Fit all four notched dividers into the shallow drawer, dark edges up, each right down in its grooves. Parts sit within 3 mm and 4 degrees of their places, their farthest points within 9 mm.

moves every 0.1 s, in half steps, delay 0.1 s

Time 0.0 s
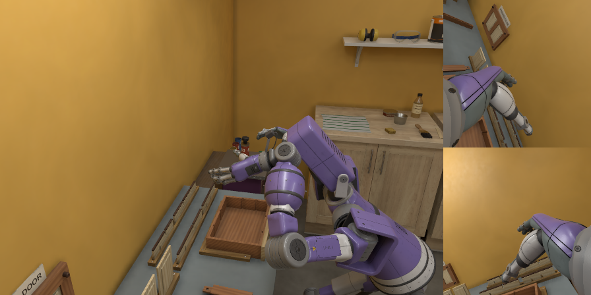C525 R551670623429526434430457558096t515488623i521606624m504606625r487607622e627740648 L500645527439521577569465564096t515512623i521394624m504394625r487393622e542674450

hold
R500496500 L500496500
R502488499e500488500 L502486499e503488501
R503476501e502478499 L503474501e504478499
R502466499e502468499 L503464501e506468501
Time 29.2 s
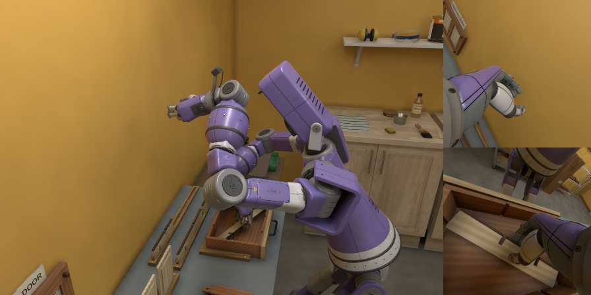C525 R518741577485598513574520435030t515525624i524570626m507570625r490540566e550675638 L462597539452520585578465553028t515475625i524432625m507432625r490460566e500628456

R488484510494500494500i499496499m499495499
R487484513495500492500m500495499
R484486513495500492500
R484490513494500494500
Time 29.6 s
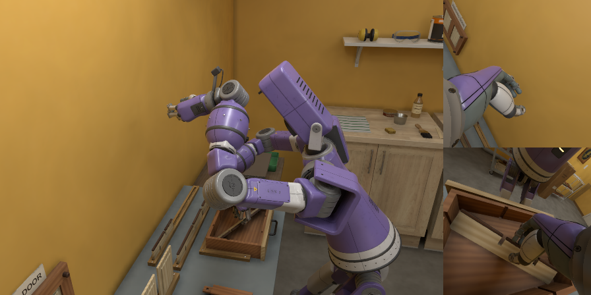C525 R516738578490599509575513435028t515525624i524567625m506569625r490540566e550674638 L462597539452520585578465552028t515475625i524432625m507432625r490460566e500628456

R489494509496500498500i500499500
R494498506499500498500i500501500
hold
hold
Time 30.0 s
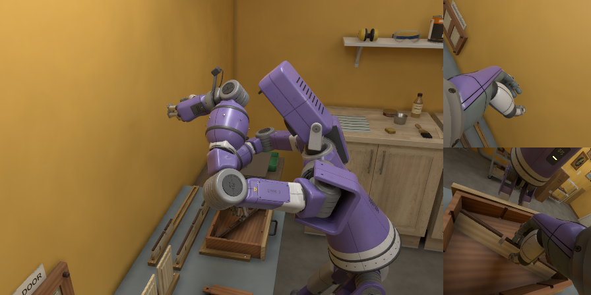C525 R514736580494600505575508434027t515525624i523566625m506567625r490540566e549673638 L462597539452520585578465553028t515475625i524432625m507432625r490460566e500628456

Ri500502501m500498500
hold
Ri500501500m500499500
R494500506499500498500m500499500
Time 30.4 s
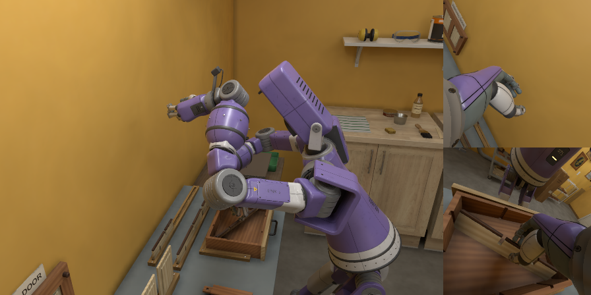C525 R514736580494600505575508434028t515525624i524568626m506567625r490540566e549673638 L462597539452520585578465553028t515475625i524432625m507432625r490460566e500628456

R488498510497500495500
R484498513497500495500
R487500513495500496500m500499501
R487502513495502496500
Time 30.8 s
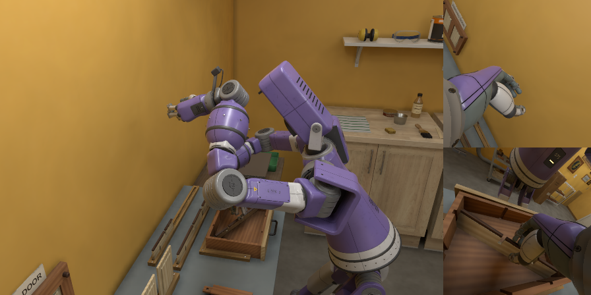C525 R512735581497600503575505434028t515525624i524568625m506567625r490540566e549673637 L462597539452520585578465553028t515475625i524432625m507432625r490460566e500628456

R488502510498500497500m500500501
R489504509499500496500
R491504508m500501501
R496500505m500502501
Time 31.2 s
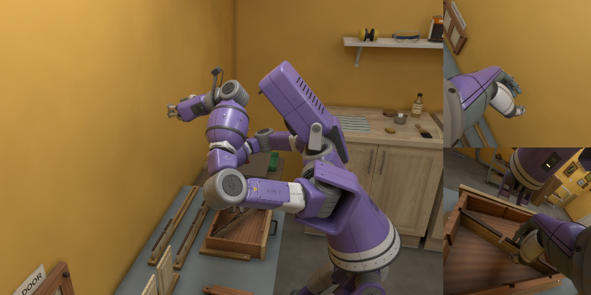C525 R510735583500600500575500434027t515525624i524568625m506566625r490540566e548673636 L462597539452521585578465553028t515475625i524432625m507432625r490460566e500628456

R500496500498500501500m500503501
R508498495495500503500m500503501
R515502490491500508500
R516512492489500512500
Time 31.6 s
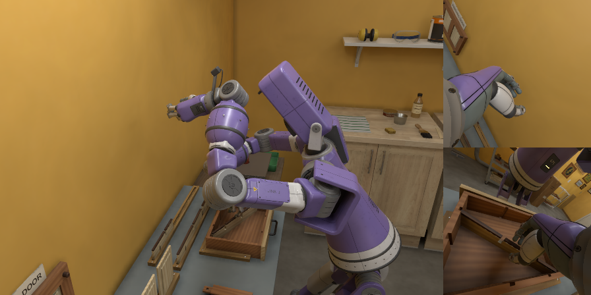C525 R510734583499600498575500434028t515525624i524568625m506568625r490540566e549674637 L462597539452521585578465553028t515475625i524432625m507432625r490460566e500628456

R514524496487500513500
R509530499488500510500
R504526502491500508500
R501518502
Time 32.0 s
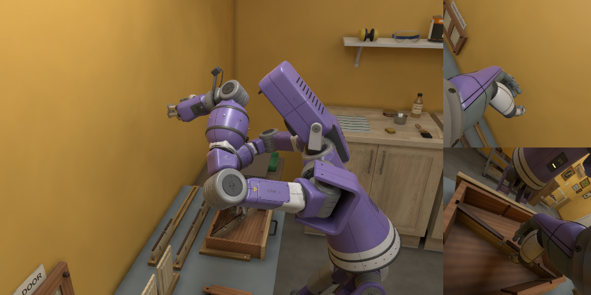C525 R513739582491599489575500434029t515525624i524568625m506569626r490540566e555676640 L462597539452521585578465552028t515475625i524432625m507432625r490460566e500628456

R500506500498500501500
hold
R500500500
hold
hold
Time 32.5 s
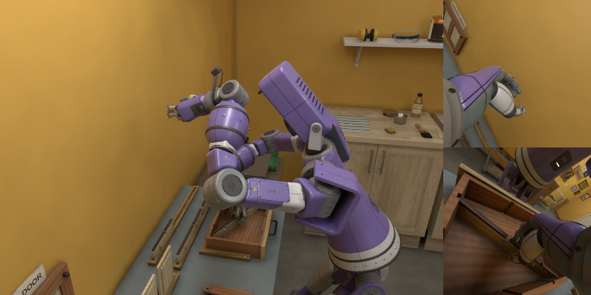C525 R513741582489599487575500434029t515525624i524568625m506569626r490540566e556677640 L462597539452521585578465553028t515475625i524432625m507432625r490460566e500628456

Rt500510500i498495500m497495501
Rt501512500i498491498m498492498
Rt501513499i499490497m499491497
Rt502513498i499490497m500491497
Rt501509498i499492498m500492498
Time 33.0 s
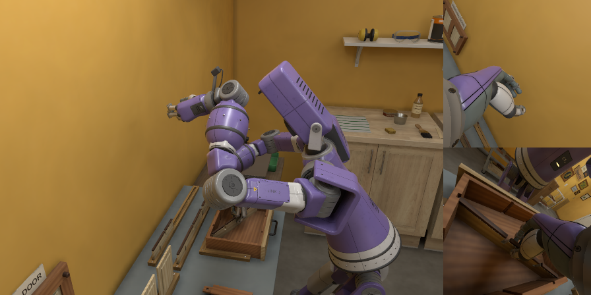C525 R513741582489599487575500434010t516536624i522560623m504561624r490540566e556677640 L462597539452521585578465553028t515475625i524432625m507432625r490460566e500628456

Rt501513497i499492498m500492498
Rt502520493i499492497m500491496
Rt502521492m501490495
Rt501522492
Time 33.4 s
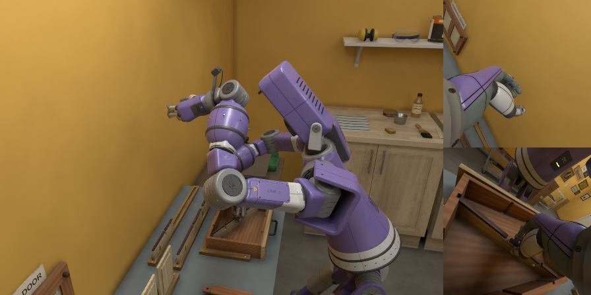C525 R513741582489599487575500434004t516538625i521557623m504557624r490540566e556677640 L462597539452521585578465553028t515475625i524432625m507432625r490460566e500628457

Rt501523491
Rt501524490i500492497
hold
R502500499
R506498494
R511496491
R515486486e503490505
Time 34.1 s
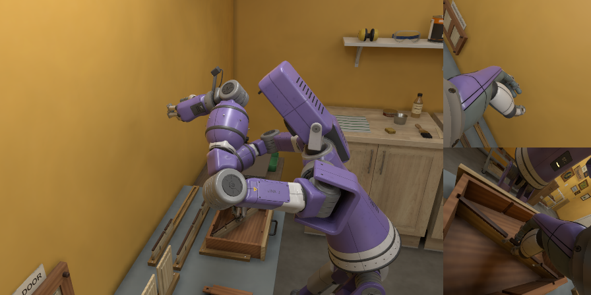C525 R513741581489599487575500434004t516539625i521558623m505557624r490540566e556677640 L462597539452521585578465553028t515475625i524432625m507432625r490460566e500628456

R516478485e503486508
R516468487e505484508
R514458488
R509446492
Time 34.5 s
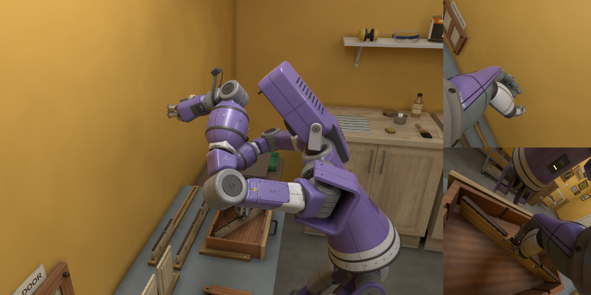C525 R517736578489599487575500434004t517539625i522558623m505557624r490540566e557675642 L462597539452521585578465553028t515475625i524432625m507432625r490460566e500628457

R505444497
R502448499
R502464499
R500480500
